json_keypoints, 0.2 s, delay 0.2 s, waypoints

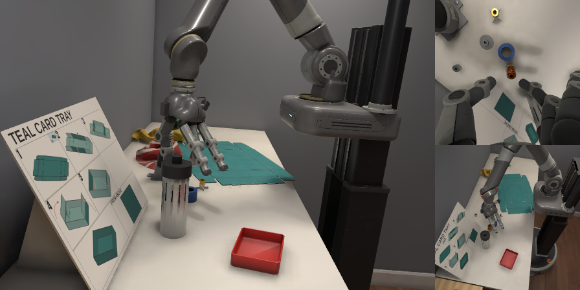R 480 226 124, 1 0 -100, -72 69 -1, 48, tips 0 -36 176, 30 123 158, 0 35 178, -30 123 159. Camera 456 1182 405, -8 -97 -24, -100 6 8
{"arm": {"points": [478.5, 226.6, 244.0, 504.0, 203.1, 124.2, 455.0, 249.8, 123.7], "thumb": [0.0, -36.5, 175.8], "index": [30.3, 123.2, 158.4], "middle": [0.0, 34.6, 178.0], "ring": [-30.3, 122.8, 158.5]}}

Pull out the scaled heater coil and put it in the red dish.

{"arm": {"points": [491.9, 154.9, 308.2, 513.7, 134.6, 188.1, 470.2, 175.8, 188.2], "thumb": [0.0, -33.0, 175.2], "index": [30.3, 124.3, 157.4], "middle": [0.0, 29.5, 177.4], "ring": [-30.3, 123.6, 157.8]}}
